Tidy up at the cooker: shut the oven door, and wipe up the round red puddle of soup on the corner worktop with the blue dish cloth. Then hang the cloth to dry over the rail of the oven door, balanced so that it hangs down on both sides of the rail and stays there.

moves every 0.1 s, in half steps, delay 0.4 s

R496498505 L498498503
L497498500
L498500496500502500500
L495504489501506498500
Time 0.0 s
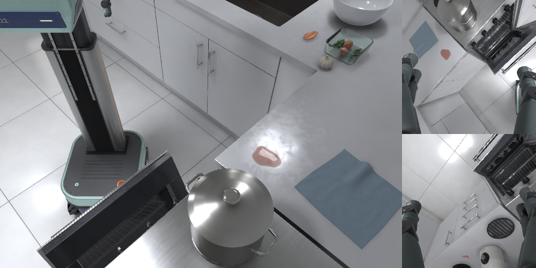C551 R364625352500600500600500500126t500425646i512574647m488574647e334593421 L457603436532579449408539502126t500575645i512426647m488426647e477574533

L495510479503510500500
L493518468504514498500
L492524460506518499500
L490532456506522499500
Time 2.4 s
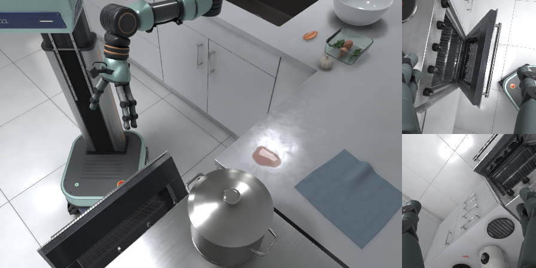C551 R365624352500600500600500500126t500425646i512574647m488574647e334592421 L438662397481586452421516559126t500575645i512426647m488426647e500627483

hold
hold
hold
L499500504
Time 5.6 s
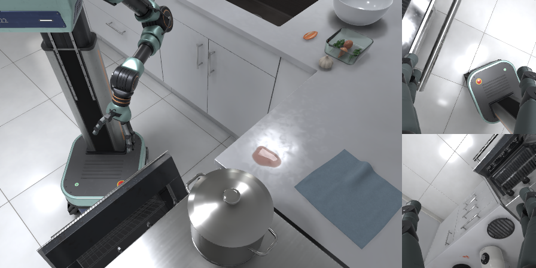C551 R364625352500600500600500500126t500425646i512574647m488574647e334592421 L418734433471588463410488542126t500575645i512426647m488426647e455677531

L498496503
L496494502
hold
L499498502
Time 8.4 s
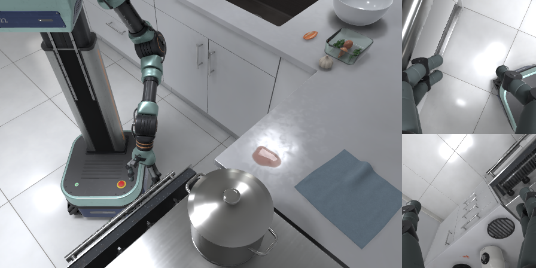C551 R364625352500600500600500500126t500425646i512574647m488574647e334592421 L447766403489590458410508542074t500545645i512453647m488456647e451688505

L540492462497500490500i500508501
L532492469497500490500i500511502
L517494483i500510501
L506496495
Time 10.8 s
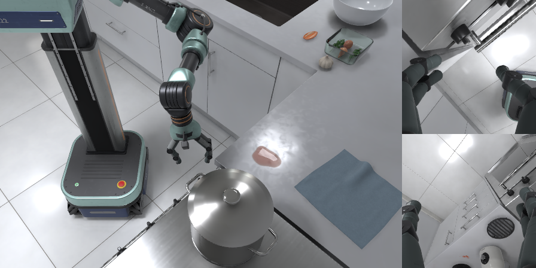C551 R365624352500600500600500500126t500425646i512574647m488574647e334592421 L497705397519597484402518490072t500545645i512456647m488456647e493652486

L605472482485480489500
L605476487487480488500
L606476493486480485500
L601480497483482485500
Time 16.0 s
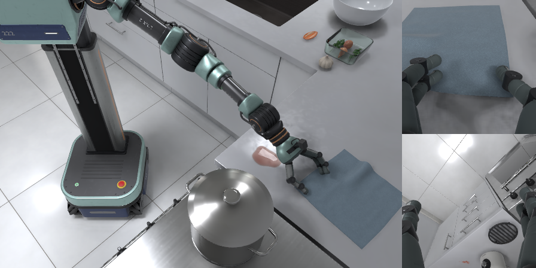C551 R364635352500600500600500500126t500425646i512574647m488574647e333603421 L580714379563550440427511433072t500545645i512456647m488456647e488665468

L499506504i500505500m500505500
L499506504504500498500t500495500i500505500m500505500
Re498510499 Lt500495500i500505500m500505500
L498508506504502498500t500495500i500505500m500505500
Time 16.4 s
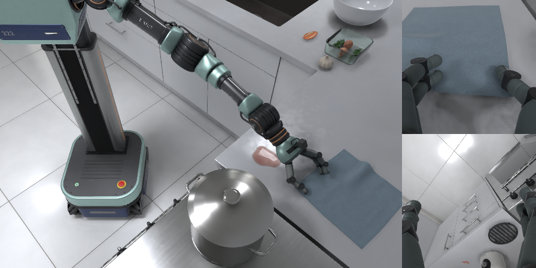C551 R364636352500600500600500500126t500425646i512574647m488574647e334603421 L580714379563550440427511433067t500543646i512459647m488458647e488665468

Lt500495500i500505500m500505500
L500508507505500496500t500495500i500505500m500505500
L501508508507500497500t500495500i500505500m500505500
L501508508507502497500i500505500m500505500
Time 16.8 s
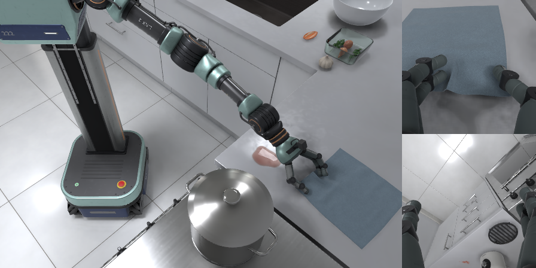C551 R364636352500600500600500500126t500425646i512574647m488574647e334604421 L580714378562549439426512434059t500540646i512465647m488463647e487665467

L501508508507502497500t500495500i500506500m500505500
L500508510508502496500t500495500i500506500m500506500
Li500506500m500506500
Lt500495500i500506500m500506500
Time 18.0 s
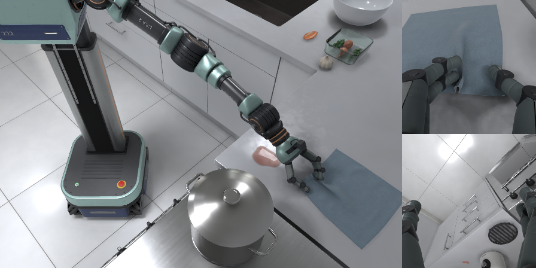C551 R364636352500600500600500501126t500425646i512574647m488574647e334603421 L580714379563549440425517436032t500532646i512485647m488481647e488665467

L495506504t500494499i500506499m500507499
Lt500494500i500506500m500507499
L496504502t500495500m500508499
Lt500495500i500505500m500508499
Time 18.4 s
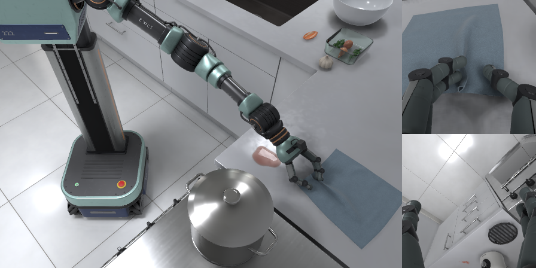C551 R364636352500600500600500500126t500425646i512574647m488574647e334603421 L580713379563549440425519436020t500525646i512492647m488484648e488665468

L494504501t500495500i500504500m500508499
Lt500495500m500509499
Lt500495500m500509498
Lt500495500m500510498
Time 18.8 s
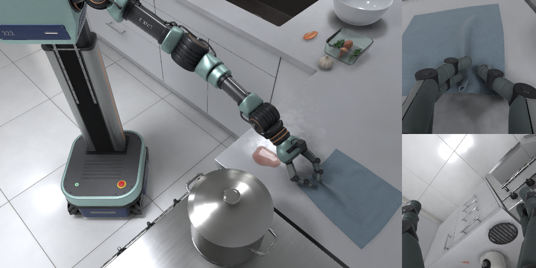C551 R364636352500600500600500500126t500425646i512574647m488574647e334603421 L581713379563549440425519436011t500519645i512497647m488485648e488665468

Lt500495500m500511498
Lt500495500
Lt500495500m500511498
Lt500495500m500511497
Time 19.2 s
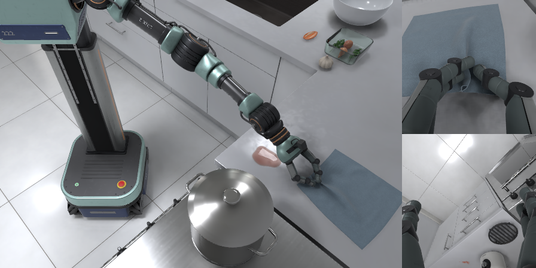C551 R364636352500600500600500500126t500425646i512574647m488574647e333603421 L581713379563549440425519436002t500513645i512499647m488487649e488665468

Lt500494500
Lt500494500
Lt500496498i500504498m500510496
Lt500484491i500514493m500520491
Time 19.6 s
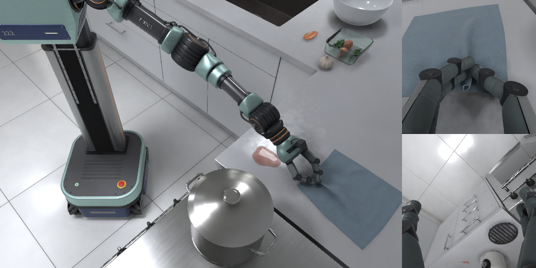C551 R364636352500600500600500500126t500425646i512574647m488574647e333603421 L581713379563549440425519436000t500508646i512499647m488490650e488665468

Lt500474482i500523486m500530484
Lt500470478i500527483m500533481
hold
Lt500477483i500522486
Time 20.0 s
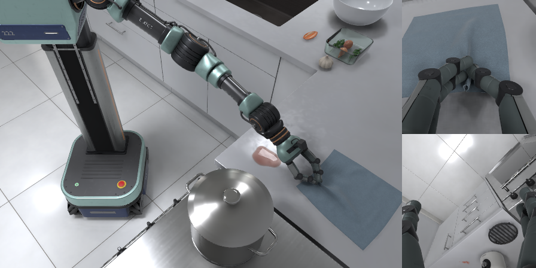C551 R364636352500600500600500500126t500425646i512574647m488574647e333603421 L581713379563549440425519436000t500504645i512498647m488492649e488665468

Li500518488m500525484
Lt500483488i500515491m500518489
hold
Lm500519488
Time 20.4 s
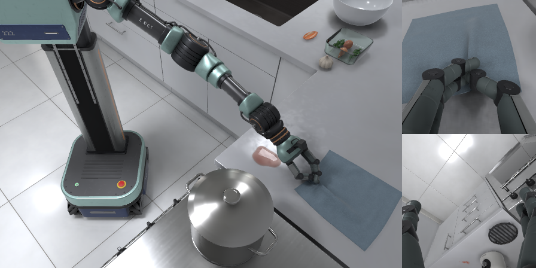C551 R364636352500600500600500500126t500425646i512574647m488574647e333603421 L581713379563549440425519436000t500492639i512509642m488505643e488665468

Li500516489
L495508504t500485489
hold
Lm500519488
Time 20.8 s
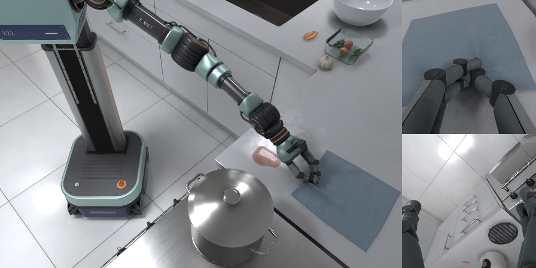C551 R364636352500600500600500500126t500425646i512574647m488574647e333603421 L580713379563549440425518436000t500491638i512508643m488505644e488665468

Li500515490
hold
Lt500485488
hold
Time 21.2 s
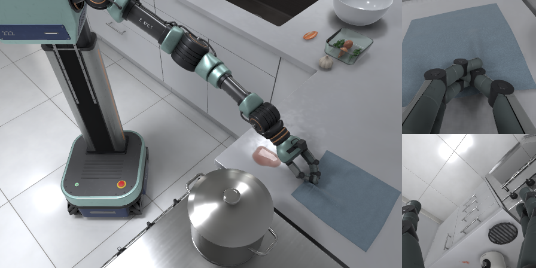C551 R364636352500600500600500500126t500425646i512574647m488574647e334603421 L580713379563549440425518436000t500491639i512509642m488505644e488665468

Lt500485488
hold
hold
hold
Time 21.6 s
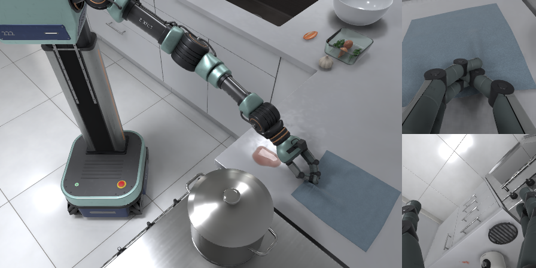C551 R364636352500600500600500500126t500425646i512574647m488574647e334603421 L580713379563549440425518436000t500490639i512508642m488505644e488665468

Lt500485489
hold
hold
hold
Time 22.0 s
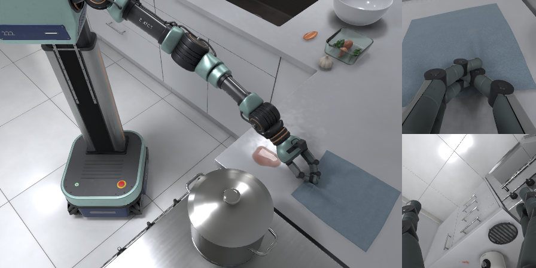C551 R364636352500600500600500500126t500425646i512574647m488574647e334603421 L580713379563549440425518436000t500490638i512509642m488505644e488665468

hold
hold
Lt500485488
hold
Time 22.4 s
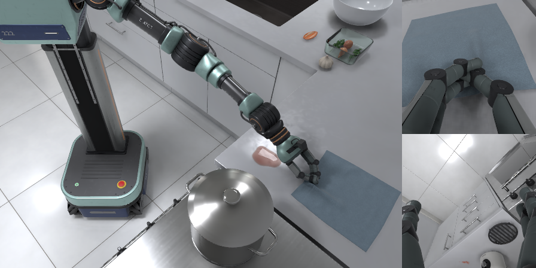C551 R364636352500600500600500500126t500425646i512574647m488574647e334603421 L580713379563549440425518436000t500490639i512509642m488505644e488665468

hold
hold
hold
hold
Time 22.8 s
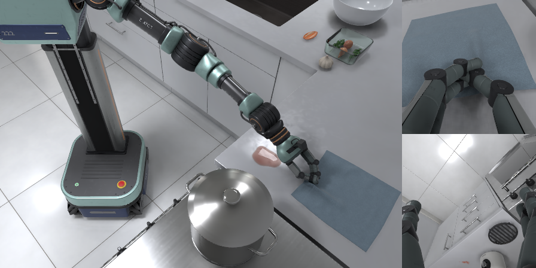C551 R364636352500600500600500500126t500425646i512574647m488574647e334603421 L580713379563549440425518436000t500490639i512508642m488505644e488665468

Lt500485489
hold
hold
hold
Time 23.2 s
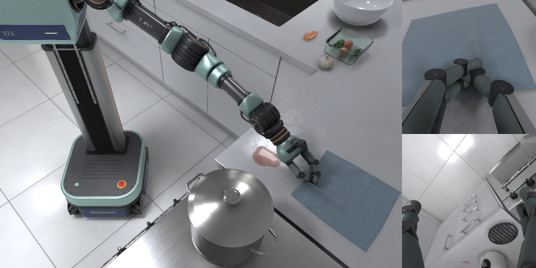C551 R364636352500600500600500500126t500425646i512574647m488574647e334603421 L580713379563549440425518436000t500490638i512509642m488505644e488665468

hold
hold
Lt500485488
hold
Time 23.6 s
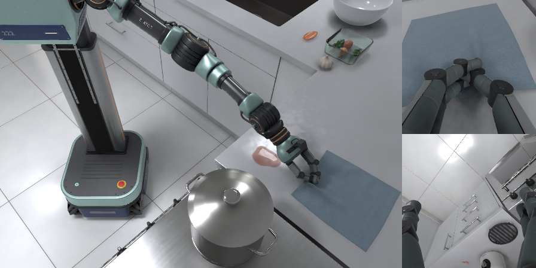C551 R364636352500600500600500500126t500425646i512574647m488574647e334603421 L580713379563549440425518436000t500490639i512509642m488505644e488665468

hold
hold
hold
hold
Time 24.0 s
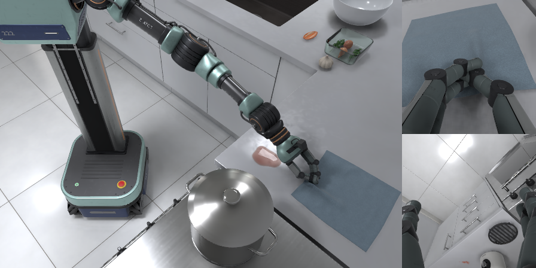C551 R364636352500600500600500500126t500425646i512574647m488574647e334603421 L580713379563549440425518436000t500490639i512509642m488505644e488665468

Lt500485489
hold
hold
hold
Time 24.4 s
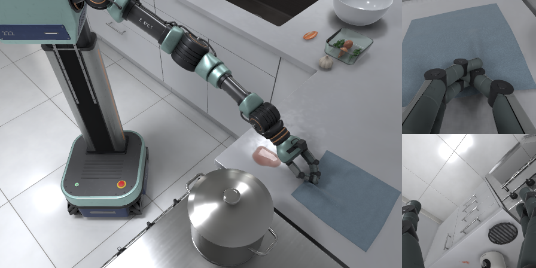C551 R364636352500600500600500500126t500425646i512574647m488574647e334603421 L580713379563549440425518436000t500490638i512509642m488505644e488665468

hold
Lt500485488
hold
hold
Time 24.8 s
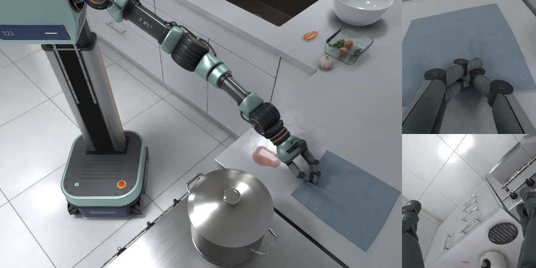C551 R364636352500600500600500500126t500425646i512574647m488574647e334603421 L580713379563549440425518436000t500490639i512509642m488505644e488665468

hold
hold
hold
hold
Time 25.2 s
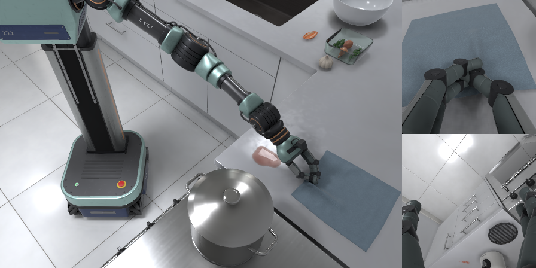C551 R364636352500600500600500500126t500425646i512574647m488574647e334603421 L580713379563549440425518436000t500490639i512509642m488505644e488665468

Lt500485489
hold
hold
hold
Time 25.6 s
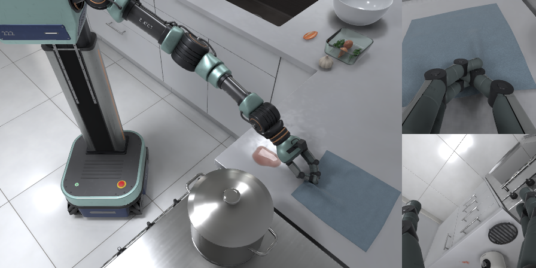C551 R364636352500600500600500500126t500425646i512574647m488574647e334603421 L581713379563549440425518436000t500490638i512509642m488505644e488665468

hold
hold
Lt500485488
hold
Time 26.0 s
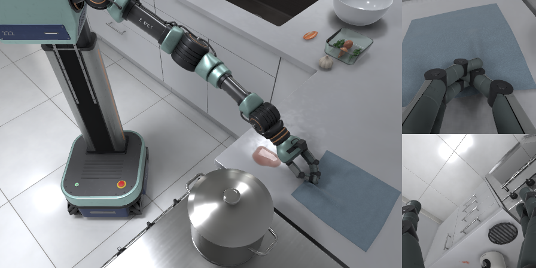C551 R364636352500600500600500500126t500425646i512574647m488574647e334603421 L580713379563549440425518436000t500490639i512509642m488505644e488665468

hold
hold
hold
hold
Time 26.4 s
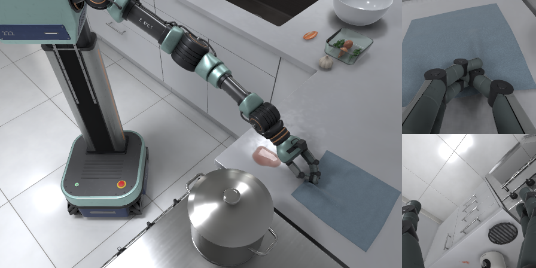C551 R364636352500600500600500500126t500425646i512574647m488574647e334603421 L580713379563549440425518436000t500490639i512509642m488505644e488665468

hold
hold
hold
hold
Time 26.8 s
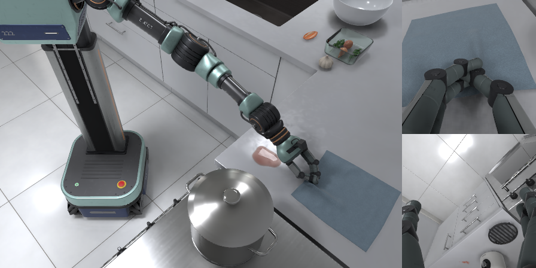C551 R364636352500600500600500500126t500425646i512574647m488574647e334603421 L581713379563549440425518436000t500490638i512509642m488505644e488665468

hold
hold
hold
hold
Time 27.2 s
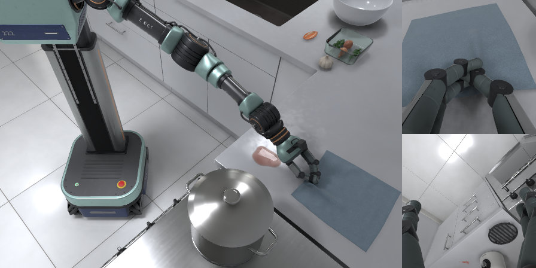C551 R364636352500600500600500500126t500425646i512574647m488574647e334603421 L580713379563549440425518436000t500490639i512509642m488505644e488665468

hold
hold
hold
hold
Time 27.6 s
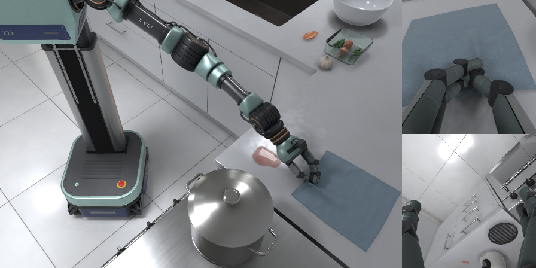C551 R364636352500600500600500500126t500425646i512574647m488574647e334603421 L580713379563549440425518436000t500490639i512509642m488505644e488665468

hold
hold
hold
hold
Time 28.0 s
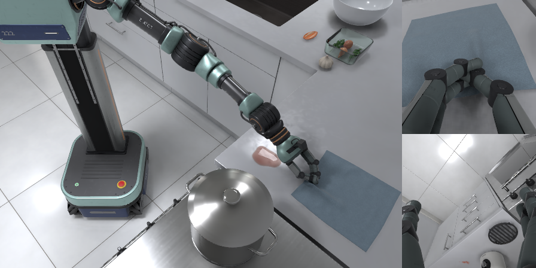C551 R364636352500600500600500500126t500425646i512574647m488574647e334603421 L581713379563549440425518436000t500490638i512509642m488505644e488665468

hold
hold
hold
hold
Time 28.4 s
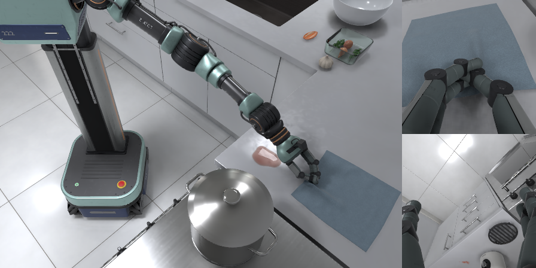C551 R364636352500600500600500500126t500425646i512574647m488574647e334603421 L580713379563549440425518436000t500490639i512509642m488505644e488665468

hold
hold
hold
hold
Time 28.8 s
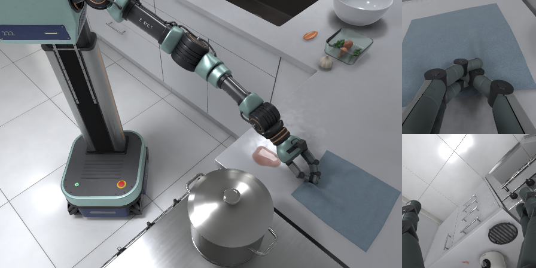C551 R364636352500600500600500500126t500425646i512574647m488574647e334603421 L580713379563549440425518436000t500490639i512509642m488505644e488665468

L493504503
L493490503t500490492i500508494m500512492
L492474501t500512504i500482504m500486502
L488462496498498503500t500542509i500456505m500459504
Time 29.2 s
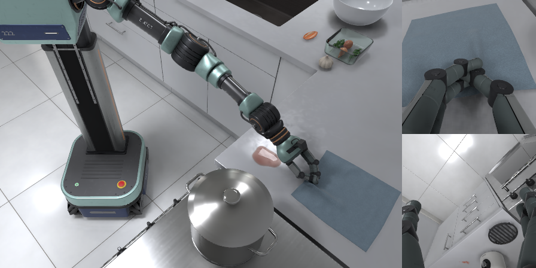C551 R364636352500600500600500500126t500425646i512574647m488574647e334603421 L581713379563549440425518436000t500490638i512509642m488505644e488665468

Re500510497 L483460490495494504500t500550508i500451504m500454503
L477470484494494505500
L477478481494494505500t500531502i500473501m500474501
L484488488t500514499
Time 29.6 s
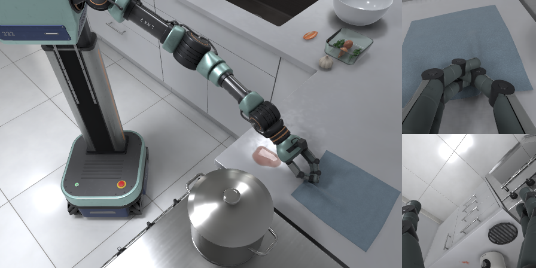C551 R365636352500600500600500500126t500425646i512574647m488574647e333603421 L580709378563550440425517436000t500493638i512501642m488500643e489664471

L491494499499498502500t500505498
Lt500502498
Lt500500499
L498496503
